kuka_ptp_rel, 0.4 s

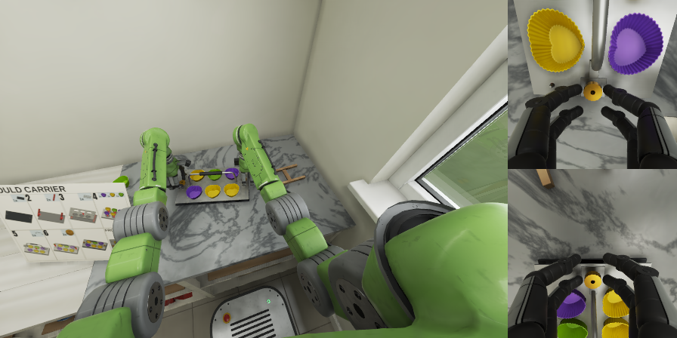R joints -7 13 59 35 129 137 -33, 589 -138 43, -1 1 -100, -98 21 1, 30, tips 18 -23 147, 18 23 147, -18 23 147, -18 -23 146. L joints -2 36 38 27 44 -125 34, 661 176 43, 0 0 -100, -98 21 0, 29, tips 19 22 146, 18 -23 146, -18 -21 146, -18 22 147. Torso joints 697. Base. Head -17 49. Camera 110 -23 681, 63 -19 -76, -29 -96 0

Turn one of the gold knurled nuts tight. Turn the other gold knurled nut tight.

R: PTP_REL {A1 -0.23, A2 3.45, A3 1.93, A4 -8.69, A5 4.02, A6 -6.06, A7 -42.46}
R: GRIP(15.4)
R: SET_thumb({thumb_x 0.0, thumb_y 5.1, thumb_z 0.0})
R: SET_index({index_x 0.0, index_y -5.4, index_z 0.0})
R: SET_middle({middle_x 0.0, middle_y -4.5, middle_z 0.0})
R: SET_ring({ring_x 0.0, ring_y 4.6, ring_z 0.0})
L: PTP_REL {A1 -0.37, A2 -5.71, A3 11.63, A4 -7.36, A5 -1.07, A6 2.26, A7 45.72}
L: GRIP(21.3)
L: SET_thumb({thumb_x 0.0, thumb_y -1.7, thumb_z 0.0})
L: SET_index({index_x 0.0, index_y 3.1, index_z 0.0})
L: SET_middle({middle_x 0.0, middle_y 4.8, middle_z 0.1})
L: SET_ring({ring_x 0.0, ring_y -5.0, ring_z 0.0})
SET_torso({t1 -0.9})
